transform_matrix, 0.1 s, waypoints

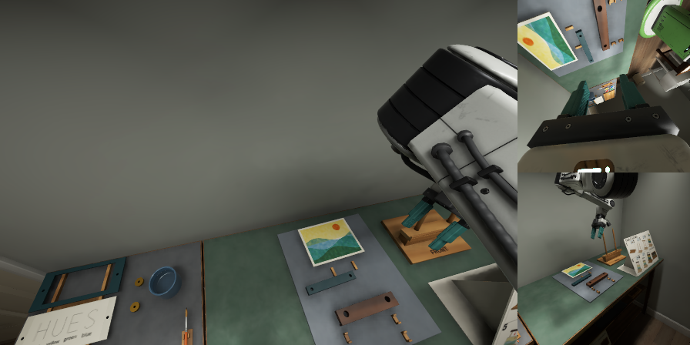R 726 -182 296, -36 48 -80, -93 -27 26, 57. Base. Camera 522 195 721, 68 0 -73, 1 -100 0
matrix: 0.093 -0.927 -0.362 0.726 -0.835 -0.271 0.478 -0.182 -0.542 0.258 -0.800 0.296; gripper: 0.057
base: 0.000 0.000 0.000

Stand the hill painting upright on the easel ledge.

matrix: 0.362 -0.807 -0.467 0.724 -0.853 -0.489 0.185 -0.194 -0.377 0.331 -0.865 0.267
